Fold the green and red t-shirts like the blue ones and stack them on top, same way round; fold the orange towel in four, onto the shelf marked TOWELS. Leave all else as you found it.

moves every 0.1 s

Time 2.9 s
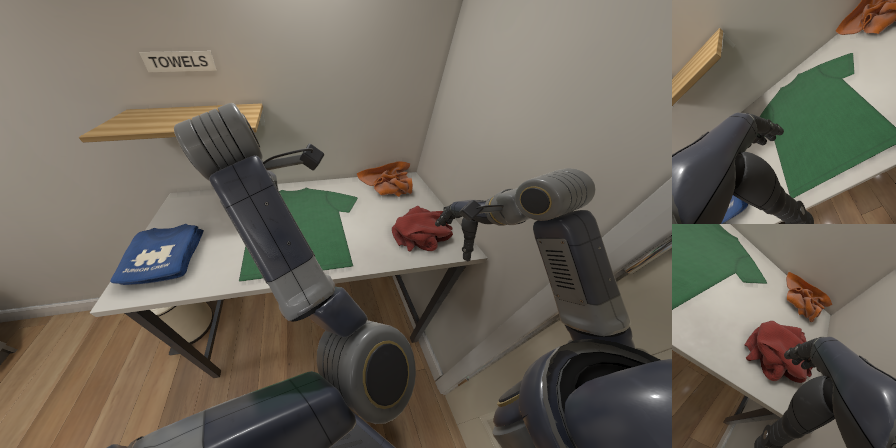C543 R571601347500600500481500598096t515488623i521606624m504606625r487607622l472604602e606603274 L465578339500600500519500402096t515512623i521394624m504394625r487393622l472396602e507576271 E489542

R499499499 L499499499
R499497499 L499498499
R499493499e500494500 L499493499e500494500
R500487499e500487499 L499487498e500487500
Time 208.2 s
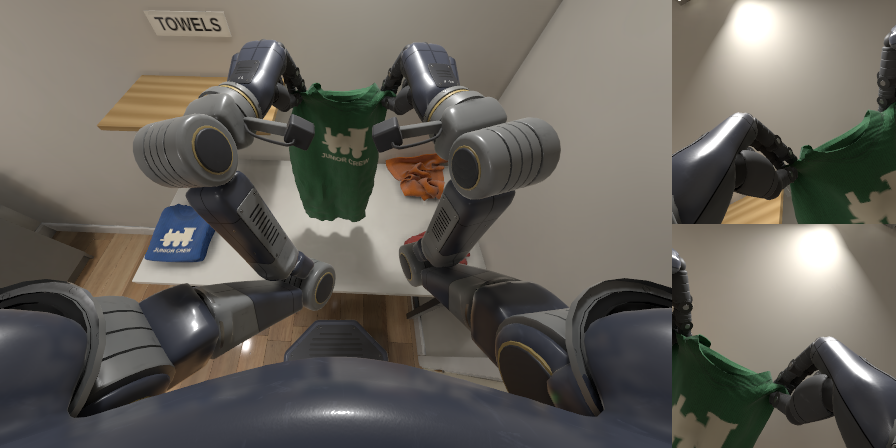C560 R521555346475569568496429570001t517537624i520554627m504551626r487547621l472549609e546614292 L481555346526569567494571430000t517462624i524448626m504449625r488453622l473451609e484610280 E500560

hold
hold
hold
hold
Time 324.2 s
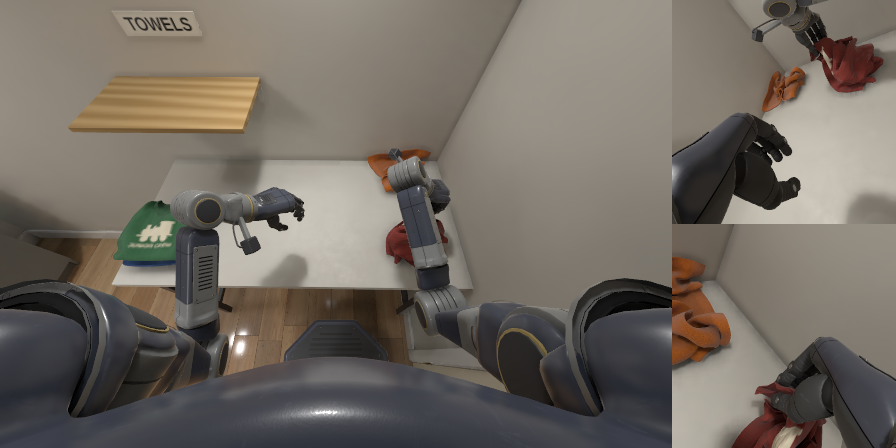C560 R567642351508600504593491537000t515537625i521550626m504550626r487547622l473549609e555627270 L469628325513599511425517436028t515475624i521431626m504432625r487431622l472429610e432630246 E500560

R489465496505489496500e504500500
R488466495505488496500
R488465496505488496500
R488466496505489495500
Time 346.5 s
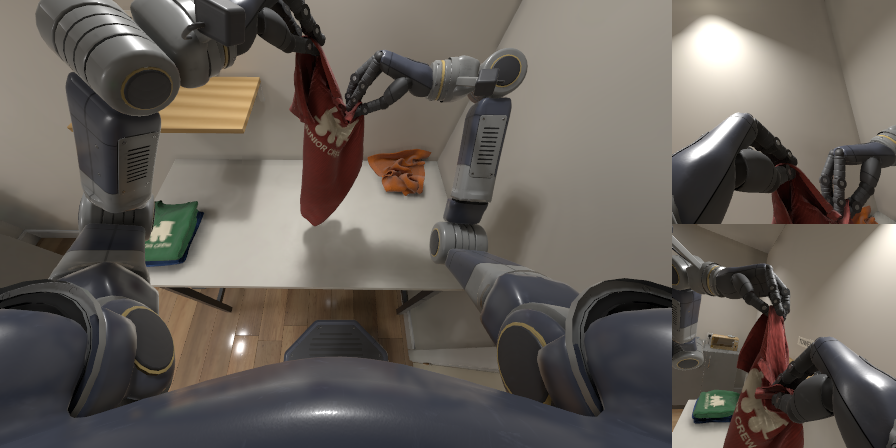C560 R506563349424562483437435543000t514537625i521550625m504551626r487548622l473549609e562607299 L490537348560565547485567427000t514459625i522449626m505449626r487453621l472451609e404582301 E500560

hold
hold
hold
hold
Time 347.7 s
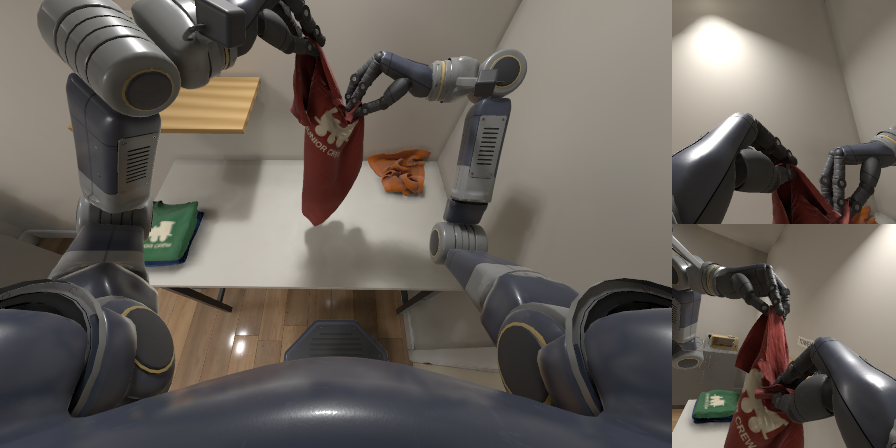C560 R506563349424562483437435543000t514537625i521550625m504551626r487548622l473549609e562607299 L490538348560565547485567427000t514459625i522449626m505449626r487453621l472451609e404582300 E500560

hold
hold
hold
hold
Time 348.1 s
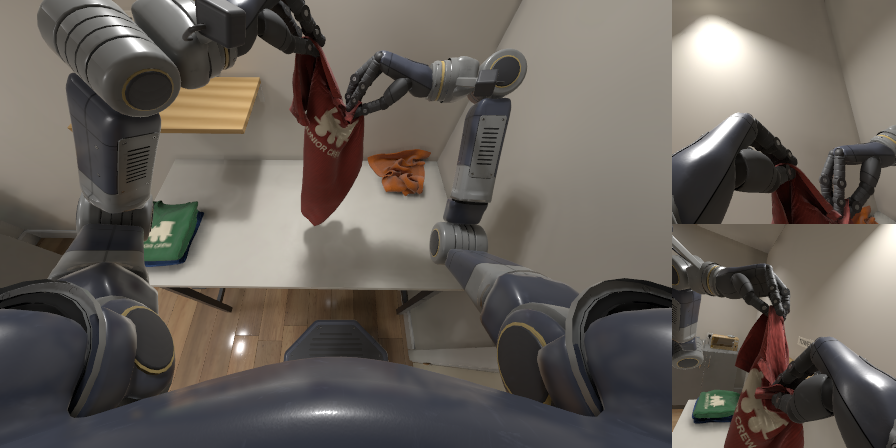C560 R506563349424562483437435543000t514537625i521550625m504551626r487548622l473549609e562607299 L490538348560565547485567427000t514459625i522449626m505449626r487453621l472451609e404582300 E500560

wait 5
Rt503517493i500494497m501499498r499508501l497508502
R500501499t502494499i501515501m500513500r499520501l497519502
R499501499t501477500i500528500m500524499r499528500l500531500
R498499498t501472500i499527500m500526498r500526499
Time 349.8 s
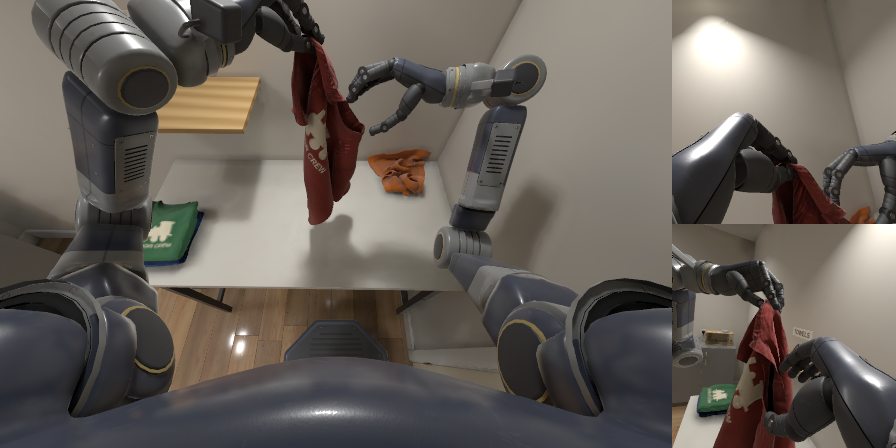C560 R513565346424563481439442554053t515513624i521581626m504582625r487582622l472584610e565610296 L490537347561564547485567427000t514459625i523449626m505449626r487453621l472451609e404582300 E500560

R526513489485510498500
R517516493484509501500
R510519497485509505500
R506522499485510507500 L499500499
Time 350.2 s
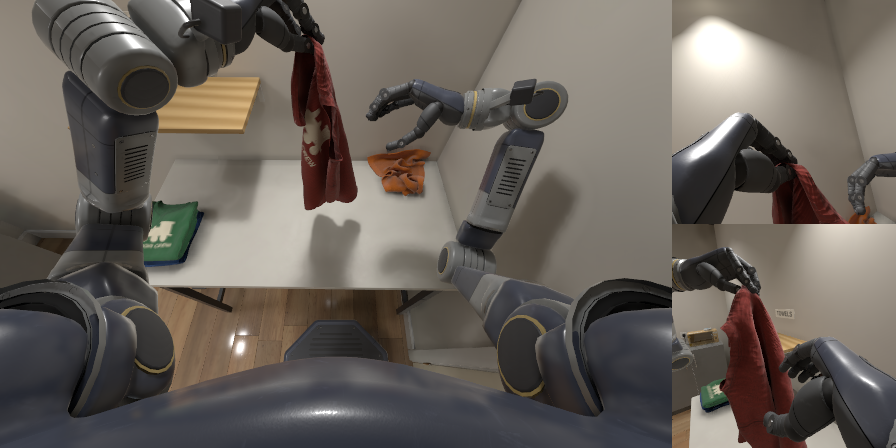C560 R521572343420557479449456574053t515513624i521581625m504582625r487582622l472584610e567615289 L490537347561565547485567427000t514459625i523449626m505449626r487453621l472451609e404582300 E500560

R505524499485511507500
R505526499486511507500
R504528498486510508500
R503531498486510508500
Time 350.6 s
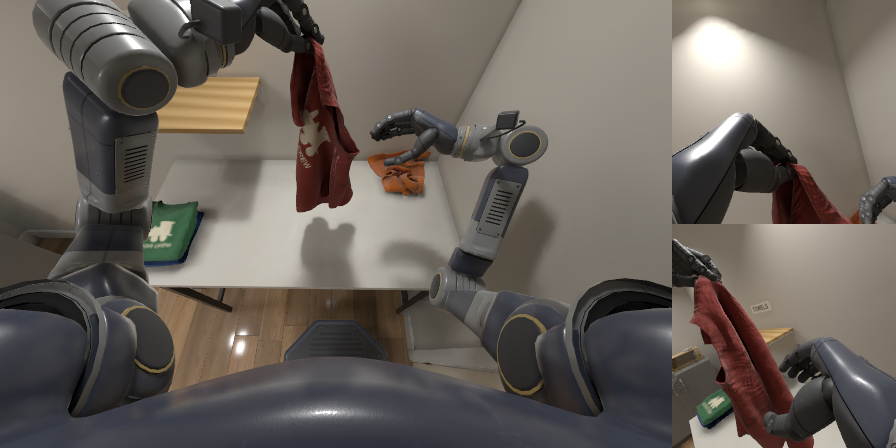C560 R523583343411542481467470589053t515513624i521581625m504582625r487582622l472584610e563624276 L489537348561565547485567427000t514459625i523449626m505449626r487453621l472451609e404582300 E500560

R503534498486510508500
R503536498486510507500
R502537498486510507500
R501536498487509507500
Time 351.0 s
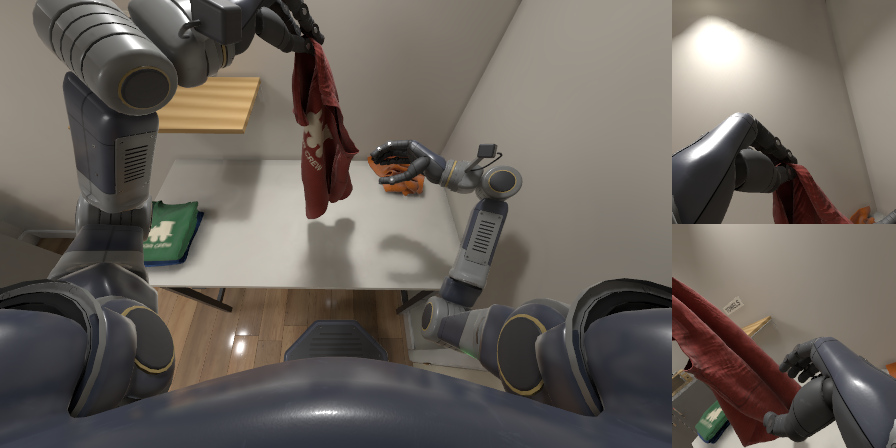C560 R524598343405528488484488598053t515513624i521581625m504582625r487582622l472584610e557629261 L489537348561565547485567427000t514459625i523449626m505449626r487453621l472451609e404582300 E500560

R501532498489508506500
R500523499492506504500
R500514499495504502500
R500506499
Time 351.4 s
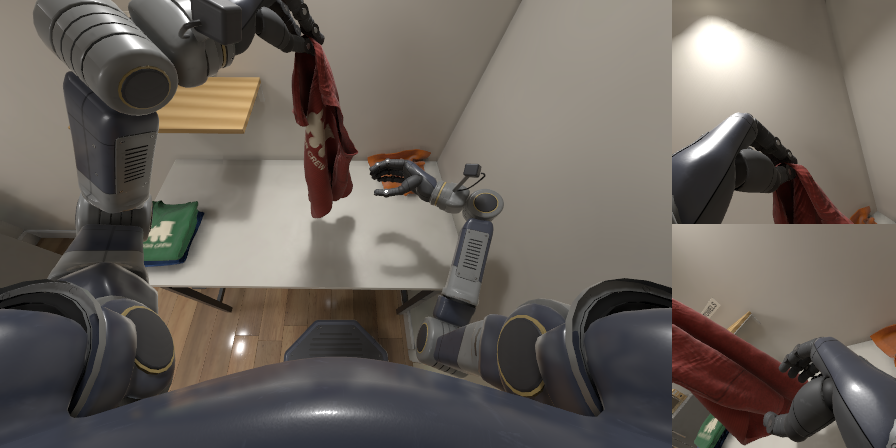C560 R524608343402521494494500600053t515513624i521581625m504582625r487582622l472584610e554631253 L489537348561564547485567427000t514459625i523449626m505449626r487453621l472451609e404582300 E500560

hold
hold
hold
hold
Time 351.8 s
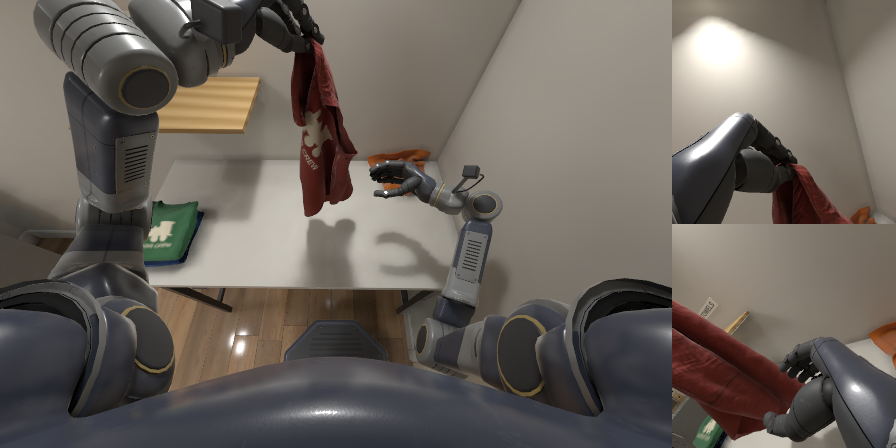C560 R524609343402521494494500600053t515513624i521581625m504582625r487582622l472584610e554631252 L489537348561565547485567427000t514459625i523449626m505449626r487453621l472451609e404582300 E500560

R501499499
hold
hold
R500499499
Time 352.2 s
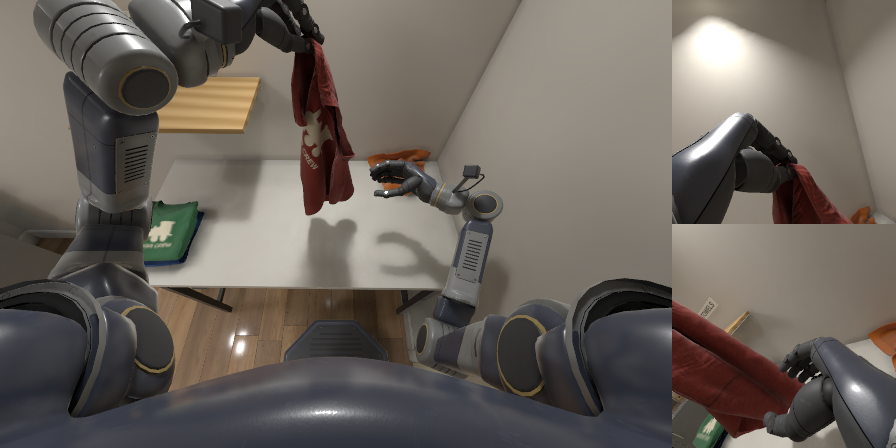C560 R524608343402521494494500600053t515513624i521581625m504582625r487582622l472584610e554631252 L489537348561564547485567427000t514459625i523449626m505449626r487453621l472451609e404582300 E500560

hold
hold
hold
hold
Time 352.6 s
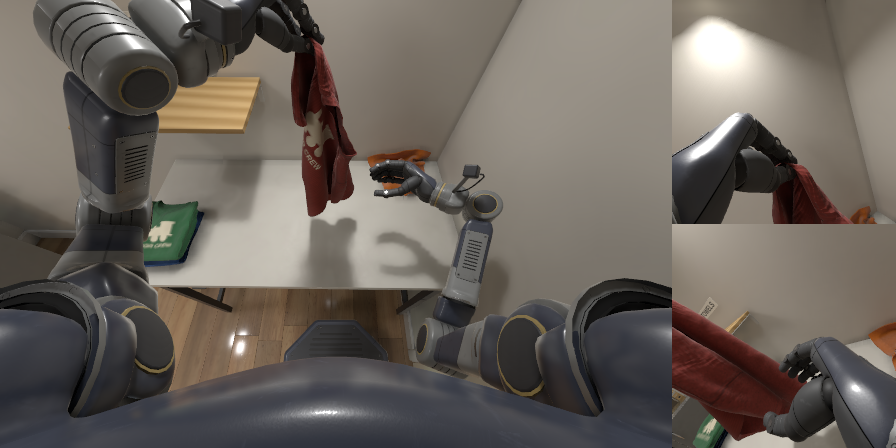C560 R524608343402521494494500600053t515513624i521581625m504582625r487582622l472584610e554631252 L489537348561564547485567427000t514459625i523449626m505449626r487453621l472451609e404582300 E500560

hold
hold
hold
hold
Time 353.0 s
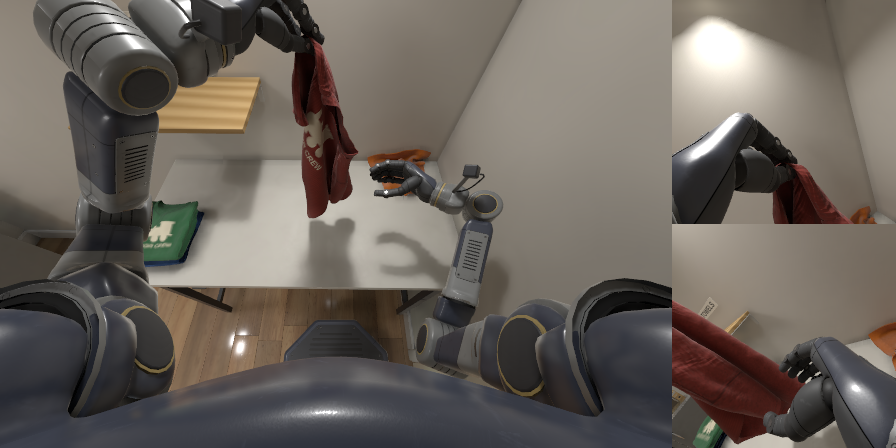C560 R524608343402521494494500600053t515513624i521581625m504582625r487582622l472584610e554631252 L489537348561564547485567427000t514459625i523449626m505449626r487453621l472451609e404582300 E500560

hold
hold
hold
Re506500499
hold
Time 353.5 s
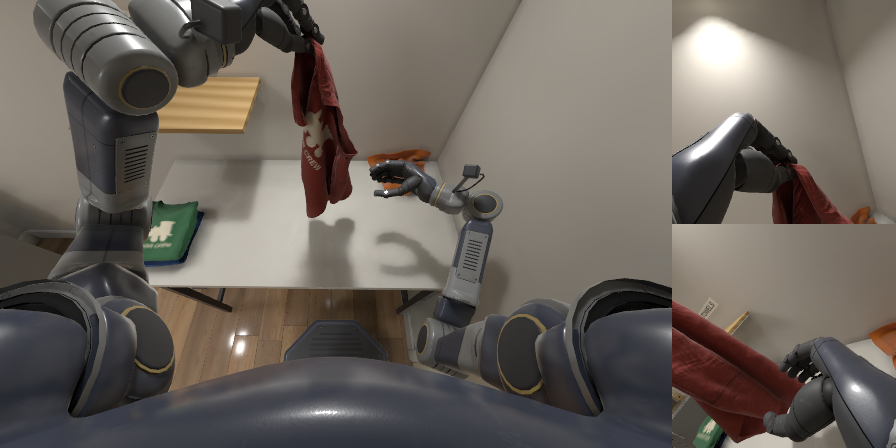C560 R524608343402521494494500600053t515513624i521581625m504582625r487582622l472584610e555631252 L489537348561564547485567427000t514459625i523449626m505449626r487453621l472451609e404582300 E500560

Re510500498
hold
Re511499498
Re513499497
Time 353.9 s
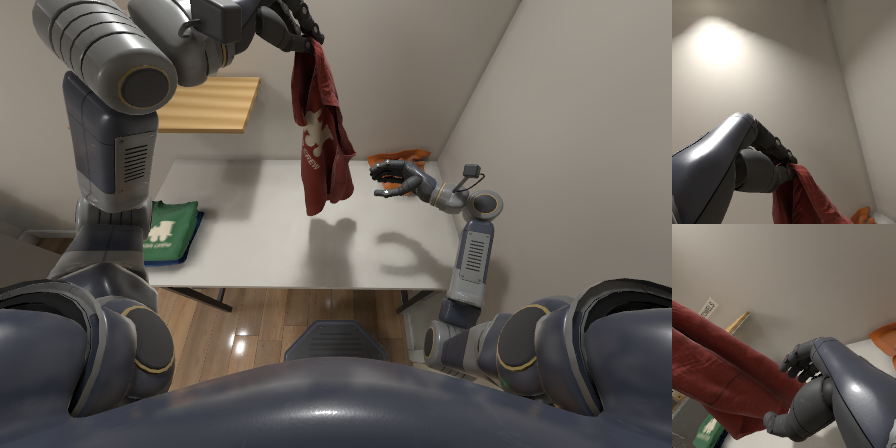C560 R524608343402521494494500600053t515513624i521581625m504582625r487582622l472584610e559631251 L489537348561564547485567427000t514459625i523449626m505449626r487453621l472451609e404582300 E500560

Re512499497
Re512498498
Re513498497
Re515498497
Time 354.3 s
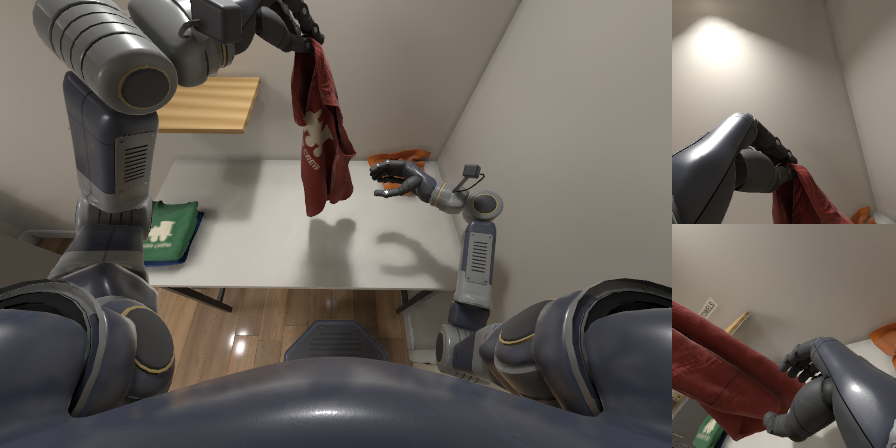C560 R524608343402521494494500600053t515513624i521581625m504582625r487582622l472584610e564630250 L489537348561564547485567427000t514459625i523449626m505449626r487453621l472451609e404582300 E500560

Re516497497
Re518496497
Re521495497
Re524493497
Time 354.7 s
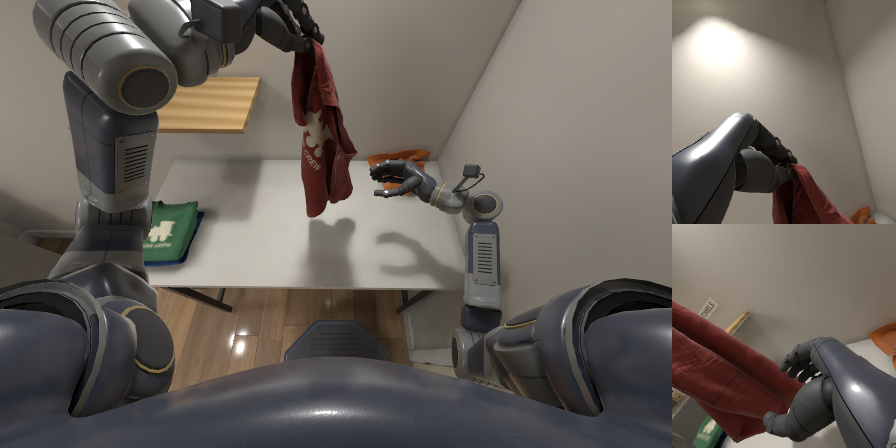C560 R524608343402521494494500600053t515513624i521581625m504582625r487582622l472584610e571629248 L489537348561564547485567427000t514459625i523449626m505449626r487453621l472451609e404582300 E500560

Re526491497
Re529489497
Re532487498
Re533484499
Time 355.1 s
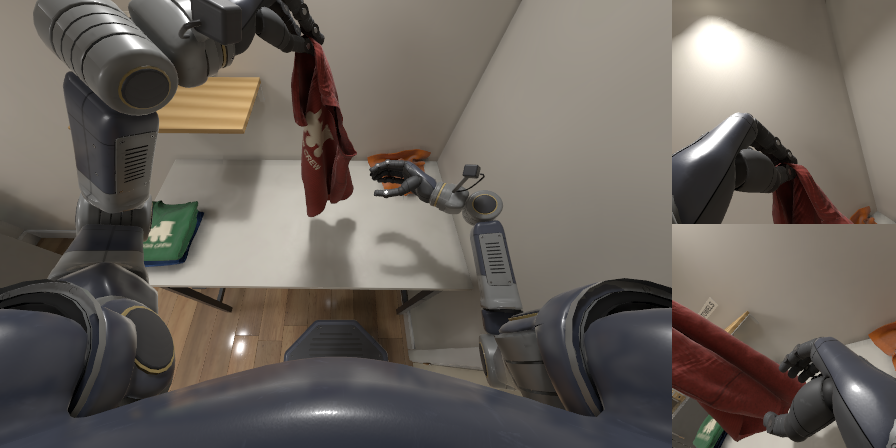C560 R524608343402521494494500600053t515513624i521581625m504582625r487582622l472584610e584624246 L489537348561564547485567427000t514459625i523449626m505449626r487453621l472451609e404582300 E500560

Re533482500
Re533479502
R501499499500500501500
hold
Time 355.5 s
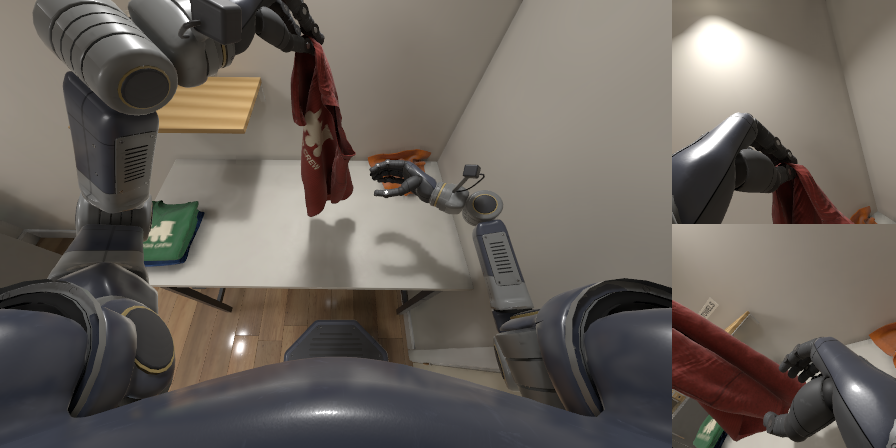C560 R524608343402520494494500600053t515513624i521581625m504582625r487582622l472584610e588622246 L489537348561564547485567427000t514459625i523449626m505449626r487453621l472451609e404582300 E500560

hold
hold
hold
hold
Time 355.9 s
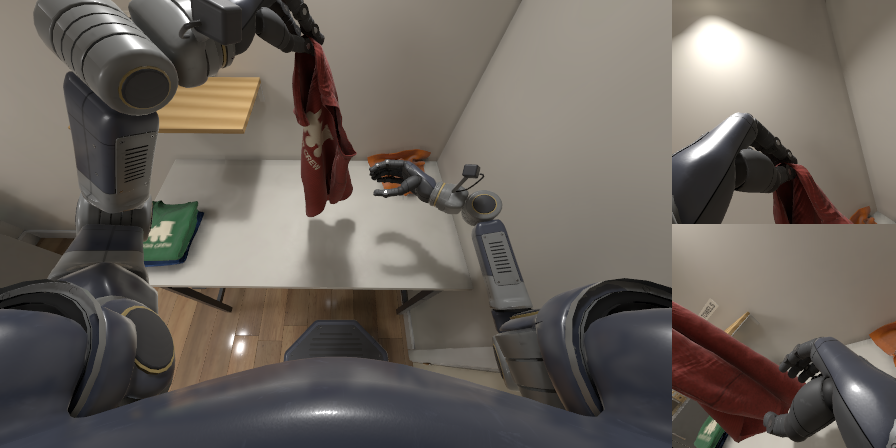C560 R524608343402520494494500600053t515513624i521581625m504582625r487582622l472584610e587622246 L489537348561564547485567427000t514459625i523449626m505449626r487453621l472451609e404582301 E500560

hold
hold
hold
hold
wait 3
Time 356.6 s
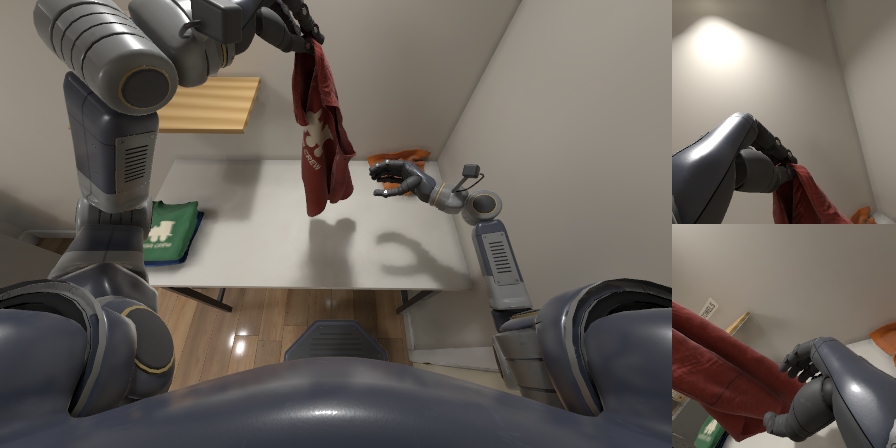C560 R524608343402520494494500600053t515513624i521581625m504582625r487582622l472584610e587622246 L489537348561564547485567427000t514459625i523449626m505449626r487453621l472451609e404582300 E500560

hold
hold
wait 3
B500504500
B500515500
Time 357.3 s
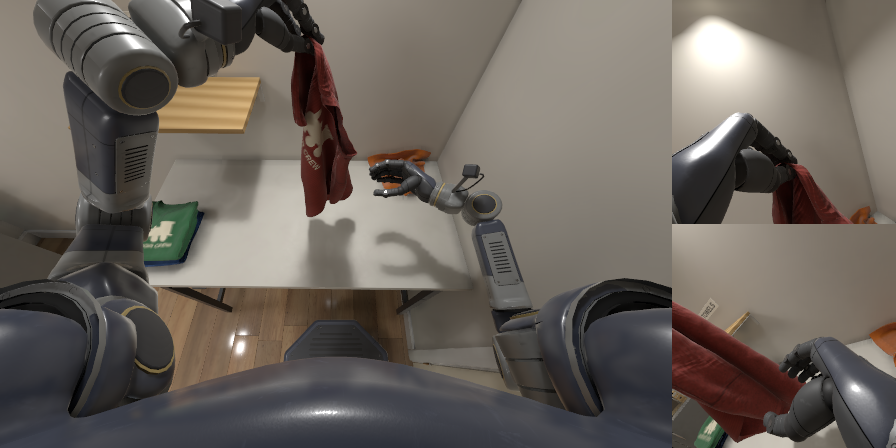C560 R524608343402520494494500600053t515513624i521581625m504582625r487582622l472584610e587622246 L489537348560565547485567427000t514459625i523449626m505449626r487453621l472451609e403582300 E500560

B500531500
B500544501
B500551501
B500552501
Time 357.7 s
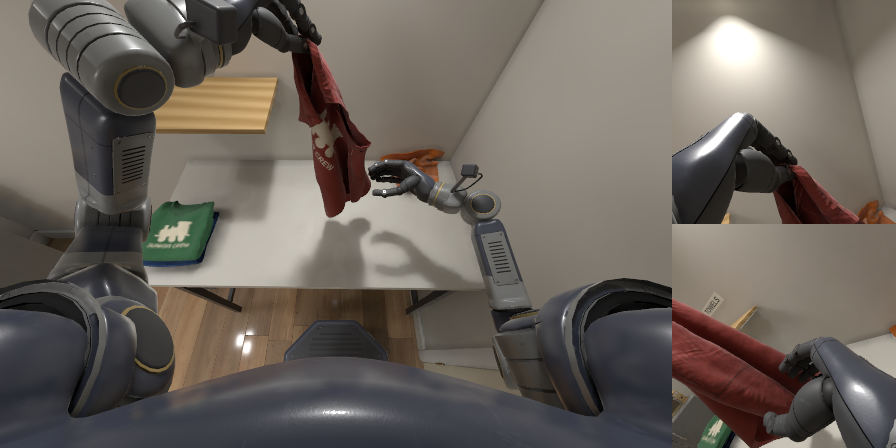C560 R523608343402520494494500600053t515513624i521581625m504582625r487582622l472584610e587622246 L488537348560564547485567427000t514459625i523449626m505449626r487453621l472451609e403583300 E500560

B500545500
B499533500
B499517500
hold
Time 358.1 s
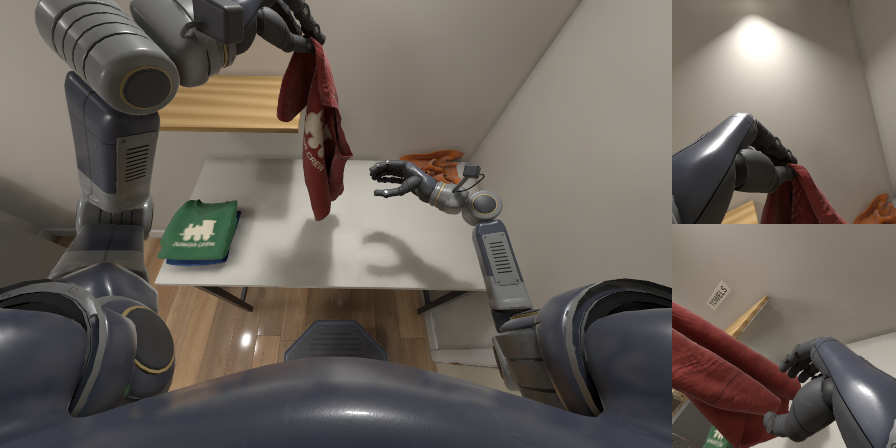C560 R525608343402521494494500600053t515513624i521581625m504582625r487582622l472584610e589622246 L490537348561564547485567427000t514459625i523449626m505449626r487453621l472451609e406582301 E500560

hold
hold
hold
hold
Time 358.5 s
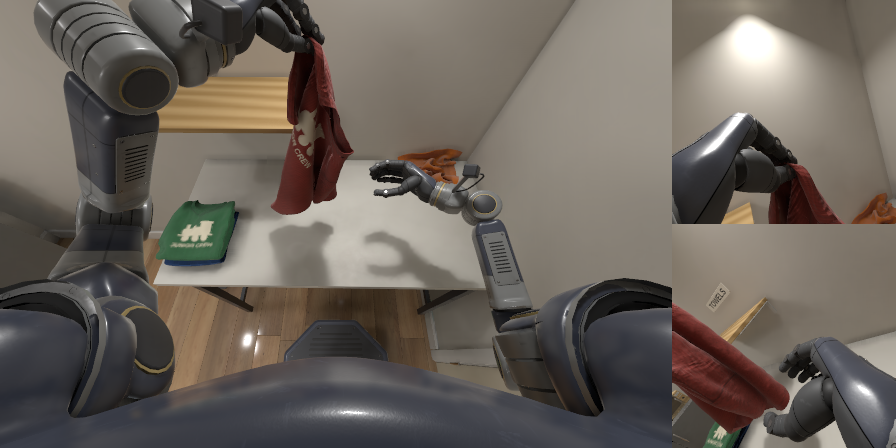C560 R524608343402520494494500600053t515513624i521581625m504582625r487582622l472584610e586622246 L489537348560565547485567427000t514459625i523449626m505449626r487453621l472451609e403582300 E500560

hold
hold
hold
hold
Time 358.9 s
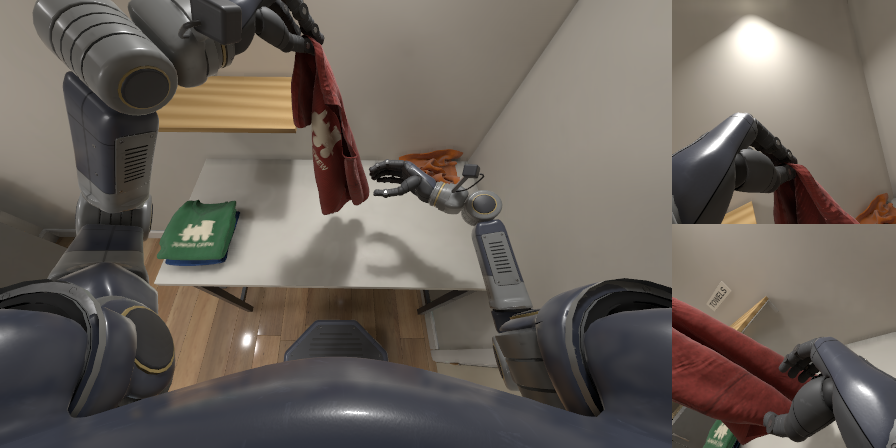C560 R524608343402520494494500600053t515513624i521581625m504582625r487582622l472584610e587622246 L489537348561564547485567427000t514459625i523449626m505449626r487453621l472451609e404582300 E500560

hold
hold
hold
hold
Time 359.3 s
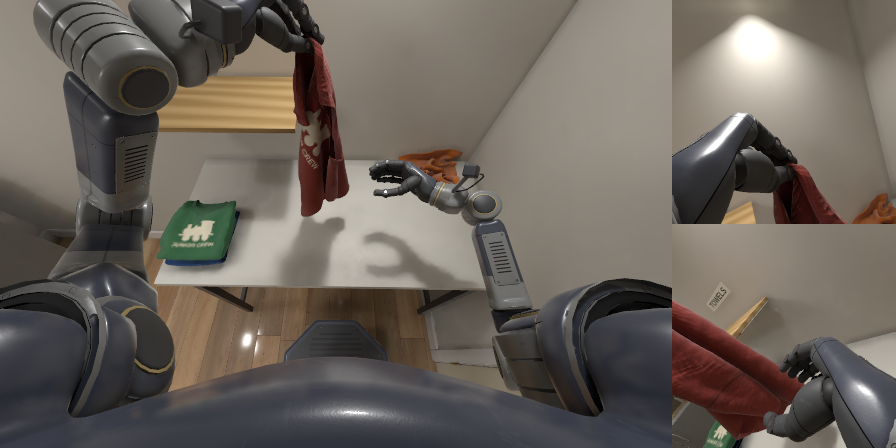C560 R524608343402520494494500600053t515513624i521581625m504582625r487582622l472584610e587622246 L489537348561565547485567427000t514459625i523449626m505449626r487453621l472451609e404582300 E500560

hold
hold
hold
hold
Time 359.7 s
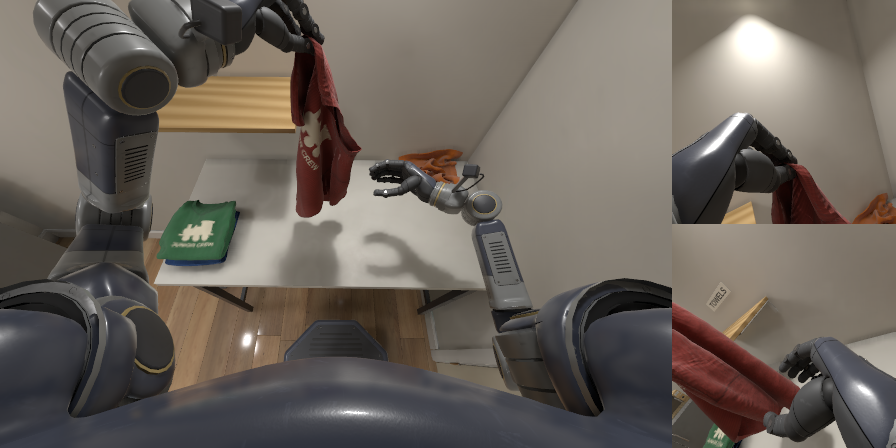C560 R524608343402520494494500600053t515513624i521581625m504582625r487582622l472584610e587622246 L489537348561565547485567427000t514459625i523449626m505449626r487453621l472451609e404582300 E500560

hold
hold
hold
hold
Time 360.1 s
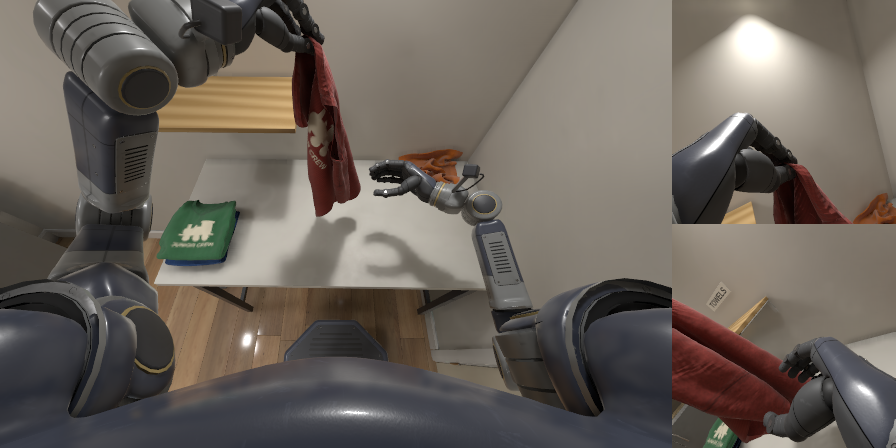C560 R524608343402520494494500600053t515513624i521581625m504582625r487582622l472584610e587622246 L489537348561565547485567427000t514459625i523449626m505449626r487453621l472451609e404582300 E500560

hold
hold
hold
hold
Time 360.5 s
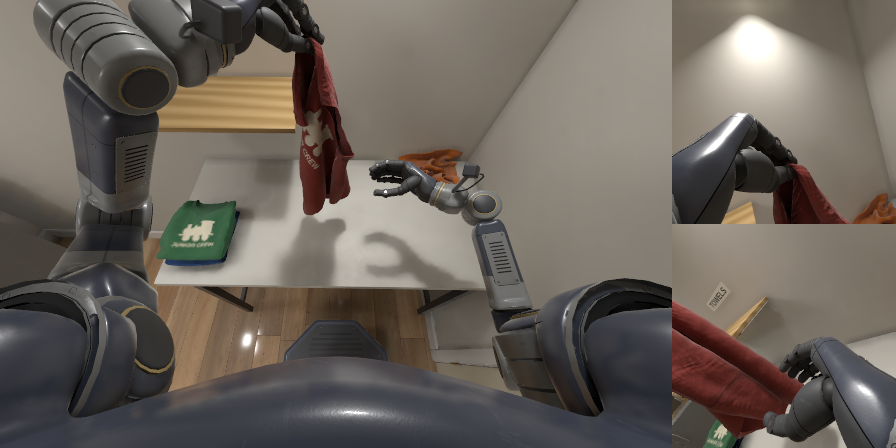C560 R524608343402520494494500600053t515513624i521581625m504582625r487582622l472584610e587622246 L489537348561565547485567427000t514459625i523449626m505449626r487453621l472451609e404582300 E500560

hold
hold
hold
hold
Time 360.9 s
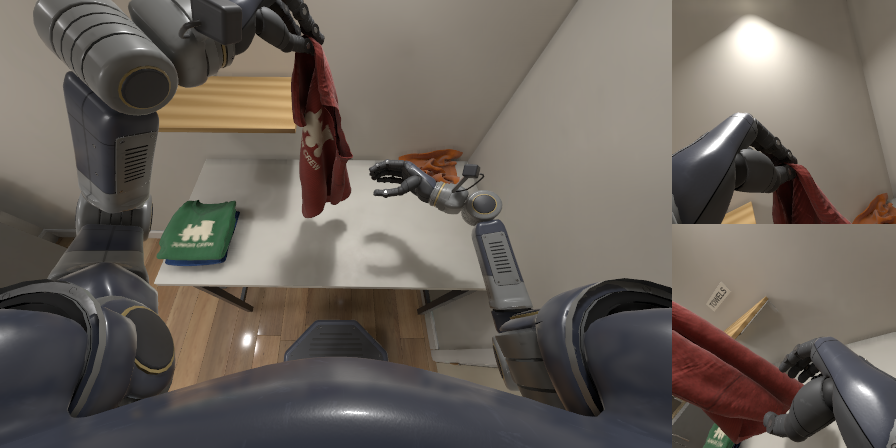C560 R524608343402520494494500600053t515513624i521581625m504582625r487582622l472584610e587622246 L489537348561565547485567427000t514459625i523449626m505449626r487453621l472451609e404582300 E500560

hold
hold
hold
hold
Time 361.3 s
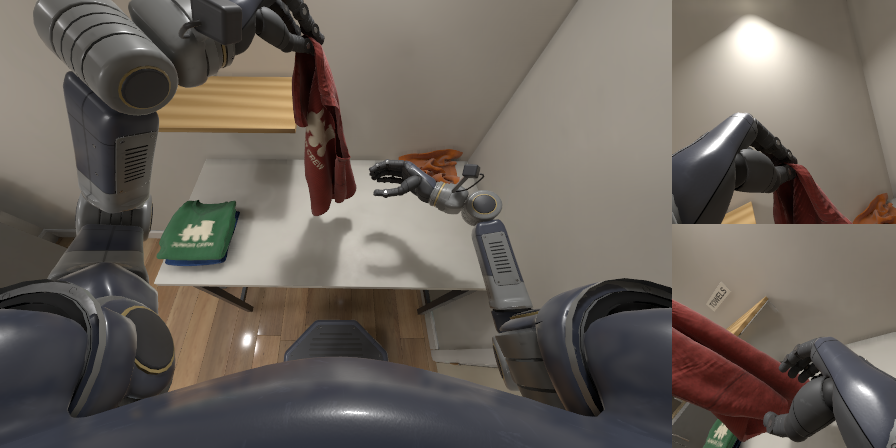C560 R524608343402520494494500600053t515513624i521581625m504582625r487582622l472584610e587622246 L489537348561565547485567427000t514459625i523449626m505449626r487453621l472451609e404582300 E500560

hold
hold
hold
hold
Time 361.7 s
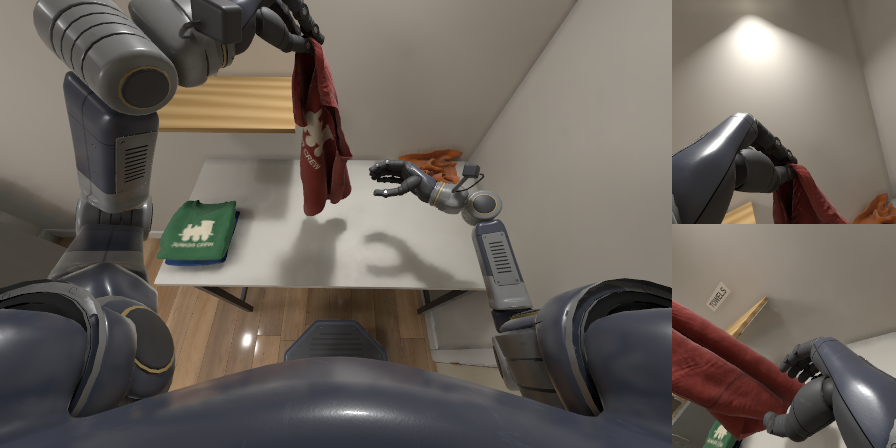C560 R524608343402520494494500600053t515513624i521581625m504582625r487582622l472584610e587622246 L489537348561565547485567427000t514459625i523449626m505449626r487453621l472451609e404582300 E500560

hold
hold
hold
hold
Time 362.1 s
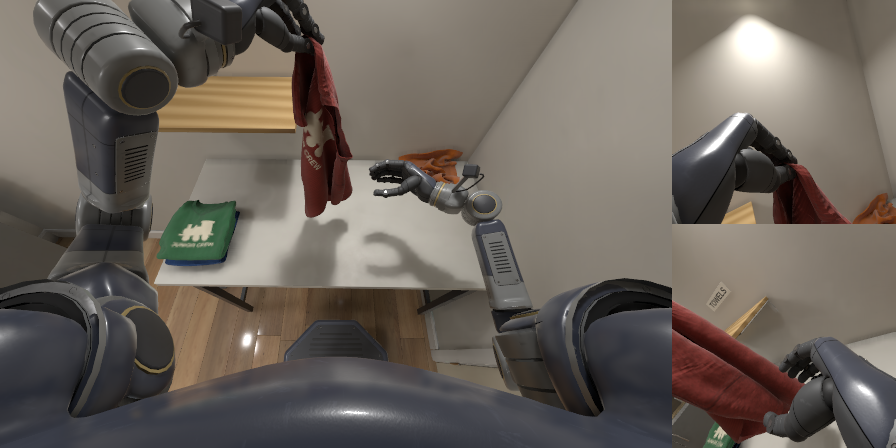C560 R524608343402520494494500600053t515513624i521581625m504582625r487582622l472584610e587622246 L489537348561565547485567427000t514459625i523449626m505449626r487453621l472451609e404582300 E500560

hold
hold
hold
hold
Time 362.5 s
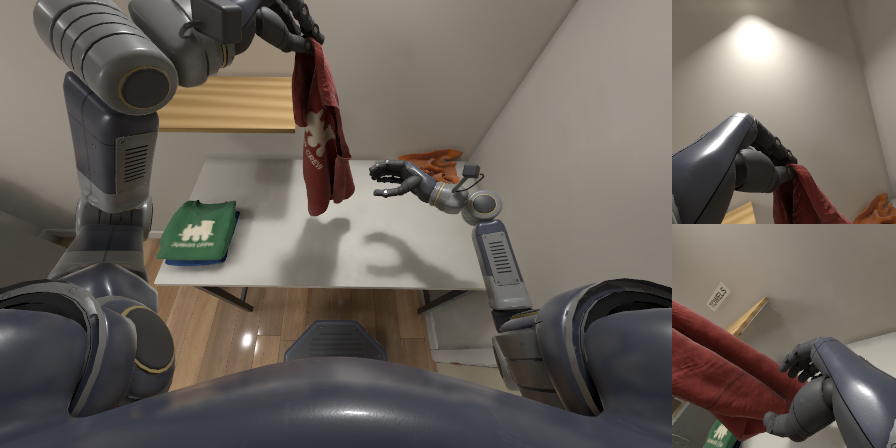C560 R524608343402520494494500600053t515513624i521581625m504582625r487582622l472584610e587622246 L489537348561565547485567427000t514459625i523449626m505449626r487453621l472451609e404582300 E500560

hold
hold
hold
hold
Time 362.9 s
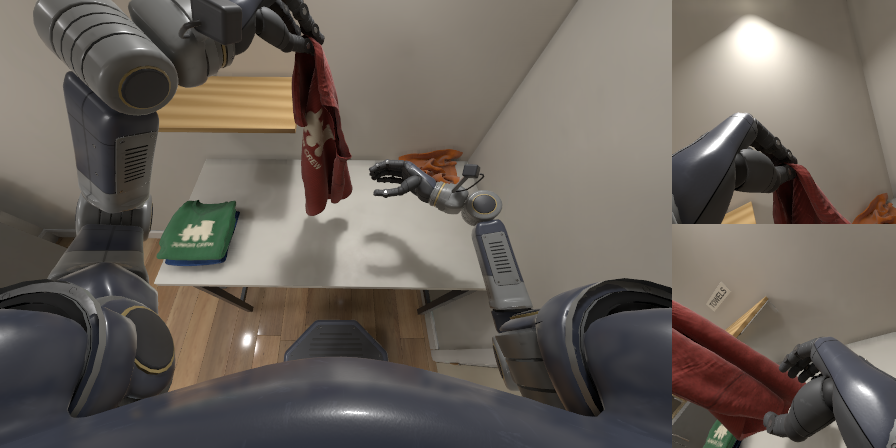C560 R524608343402520494494500600053t515513624i521581625m504582625r487582622l472584610e587622246 L489537348561565547485567427000t514459625i523449626m505449626r487453621l472451609e404582300 E500560

hold
hold
hold
hold
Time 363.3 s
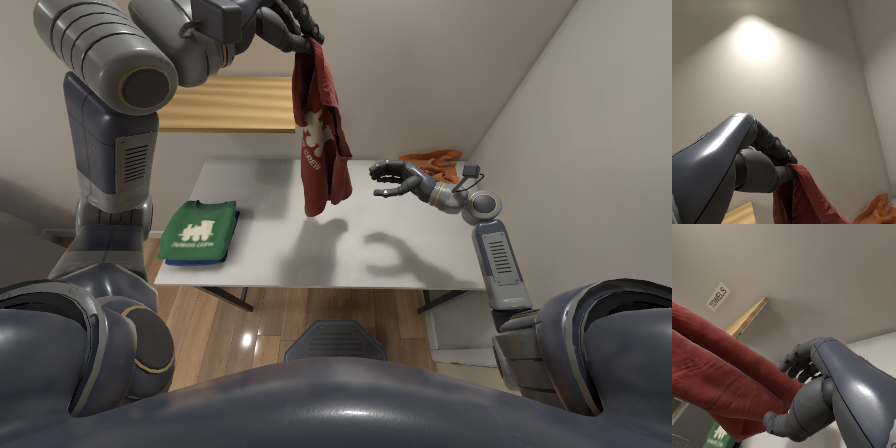C560 R524608343402520494494500600053t515513624i521581625m504582625r487582622l472584610e587622246 L489537348561565547485567427000t514459625i522449626m505449626r487453621l472451609e404582300 E500560

hold
hold
hold
hold
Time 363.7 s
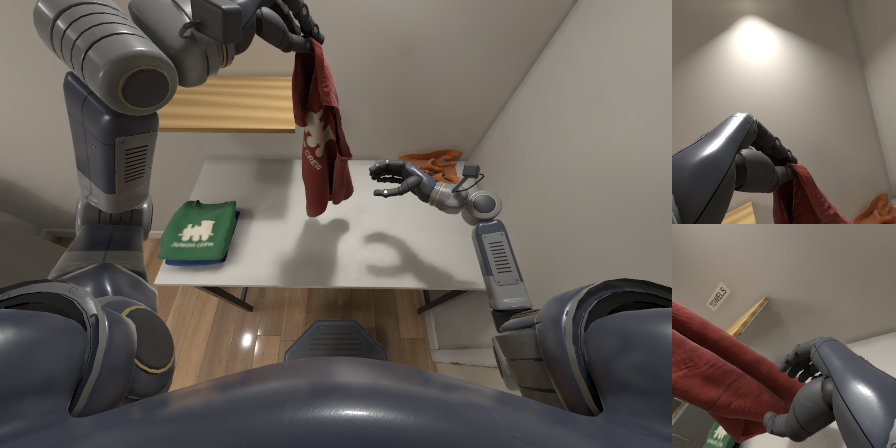C560 R524608343402520494494500600053t515513624i521581625m504582625r487582622l472584610e587622246 L489537348561565547485567427000t514459625i523449626m505449626r487453621l472451609e404582300 E500560

hold
hold
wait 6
R500499499
L500499499500499499500
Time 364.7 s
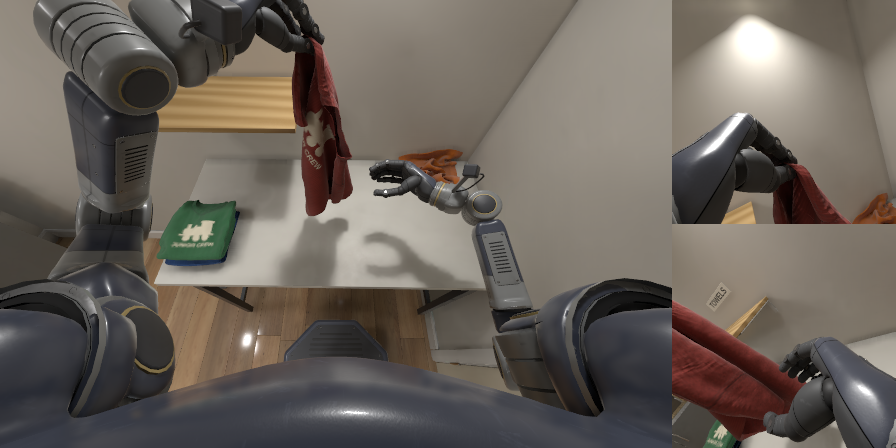C560 R524608343402520494494500600053t515513624i521581625m504582625r487582622l472584610e587622246 L489537348561564547485567427000t514459625i523449626m505449626r487453621l472451609e404582300 E500560

R501498499500501500500 L501499500501497499500
R503497499500502500500 L502500500501496498500
R503497500500503500500 L502500500501495498500
R503497500500503500500 L502500500501494498500
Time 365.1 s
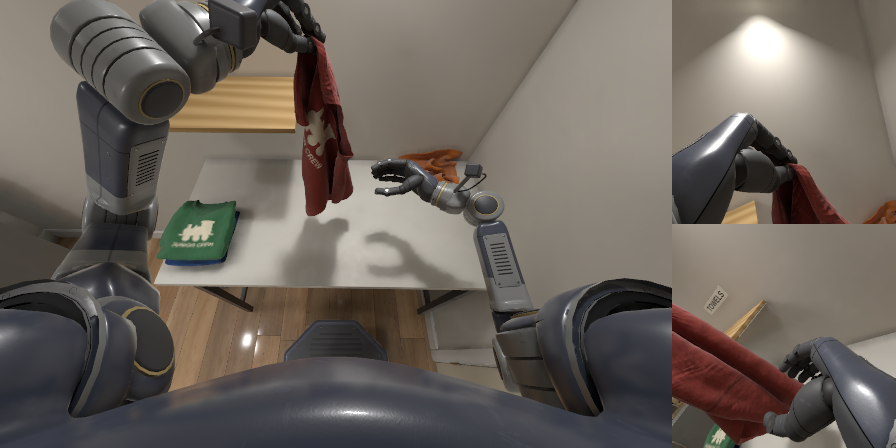C560 R525607344402520497497500600053t515513624i521581625m504582625r487582622l472584610e587622246 L490537349559562551492568427000t514459625i523449626m505449626r487453621l472451609e405583301 E500560

R503497500500502500500 L502500500501494497500
R504496500500502501500 L502500500501494497500
R504496500501503501500 L502500501501494497500
R504497499501503500500 L502500501501494497500
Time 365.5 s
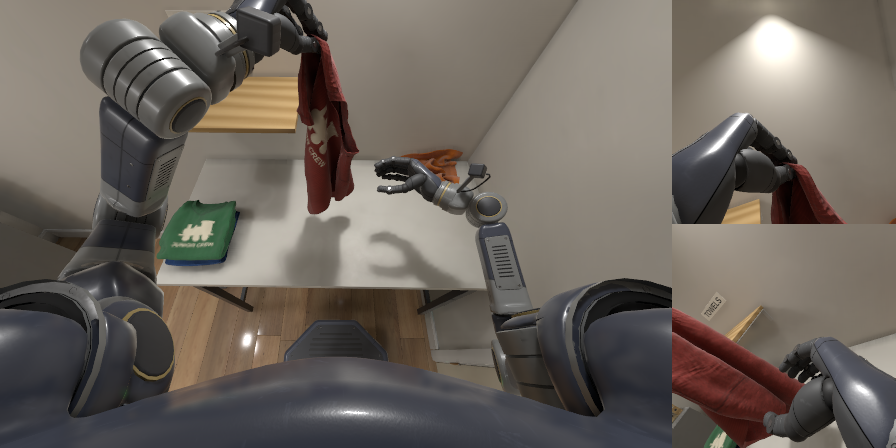C560 R527606345402519501501499600053t515513624i521581625m504582625r487582622l472584610e586623244 L491537350557559558502569428000t514459625i522449626m505449626r487453621l472451609e408584303 E500560

R503497499500503500500 L502500500500495498500
R503496500 L503499500501495498500
R503496500500502500500 L502499501501494497500
R504497500500503500500 L502500501501494497500
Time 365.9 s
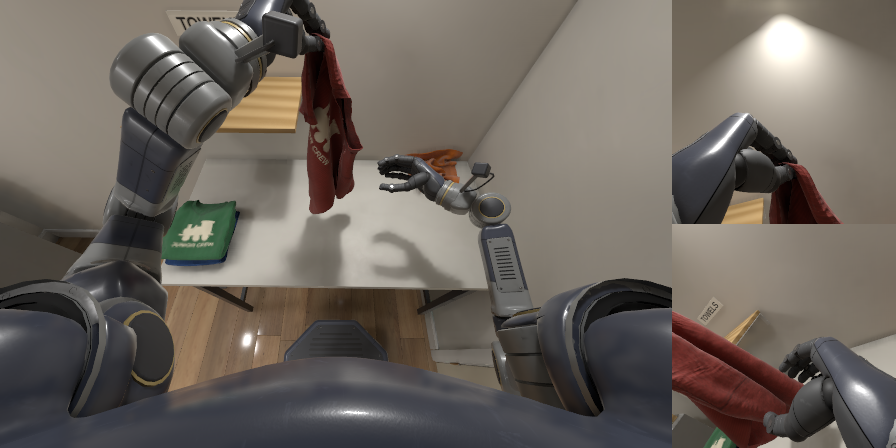C560 R528605345402519505505500600053t515513624i521581625m504582625r487582622l472584610e586623243 L492537351554556563510569429000t514459625i523449626m505449626r487453621l472451609e412584305 E500560

R503497500500503500500 L502500501501494498500
R503497500500503500500 L503500500501494498500e506497505
R503496499500503501500 L502500500501494497500
R503496499 L502499500501494497500
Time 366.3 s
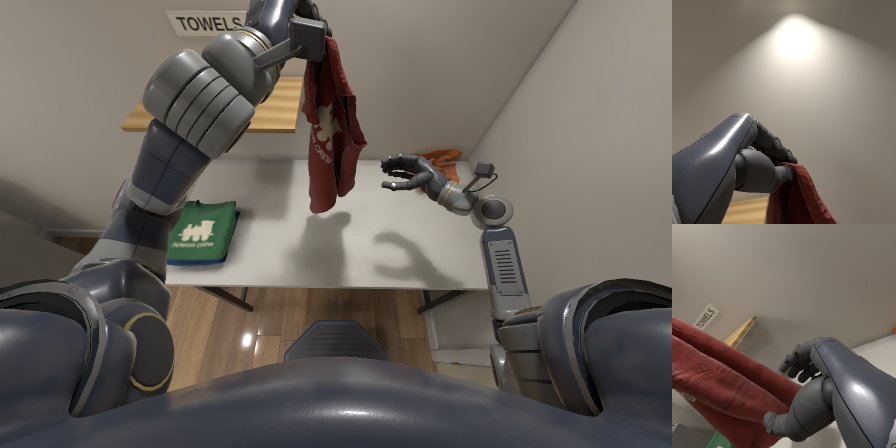C560 R530603346402518509509500600053t515513624i521581625m504582625r487582622l472584610e585623242 L493538352550553568519570431000t514459625i523449626m505449626r487453621l472451609e415583307 E500560

R503497500500502500500 L502500501501495498500
R504497500500503500500 L502500501501495498500
R504497500501503500500 L502500501501494497500
R503496500501503500500 L502500501501494497500
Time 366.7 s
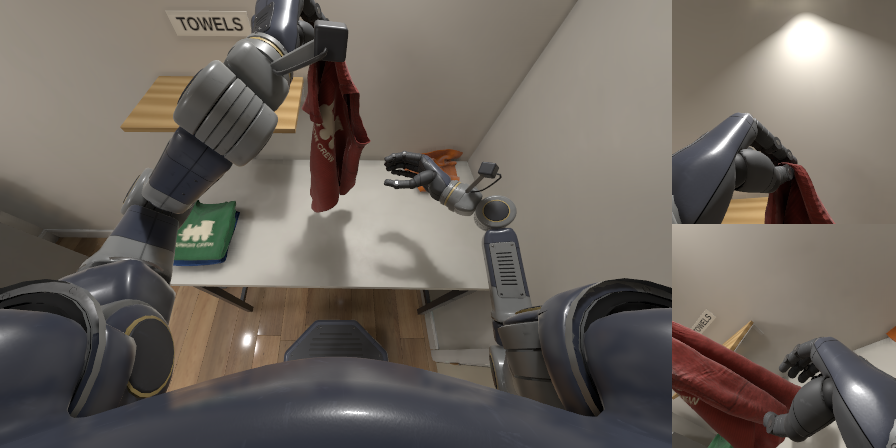C560 R531602346403518513513499599053t515513624i521581625m504582625r487582622l472584610e584624241 L494538353546550573527570434000t514459625i523449626m505449625r487453621l472451609e419583309 E500560

R503496500500502500500 L502500501500494497500
R503497499500502500500 L503500500500494497500
R503497500500503500500 L503500501501494498500
R503497500500503501500 L502499501501494498500
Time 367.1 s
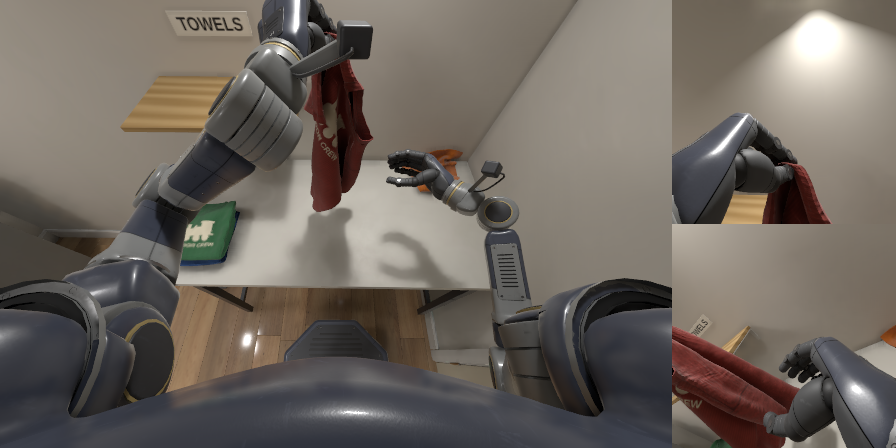C560 R533601347403518517517500599053t515513624i521581625m504582625r487582622l472584610e584624241 L495538354542548577536569437000t514459625i523449626m505449625r487453621l472451609e424583311 E500560

R503497500500502500500 L501499500501494497500
R503496499500502500500e503498499 L502500500501494497500
R503496499500503500500e503499498 L502500501501494497500
R503497500500503500500 L502500501501495498500
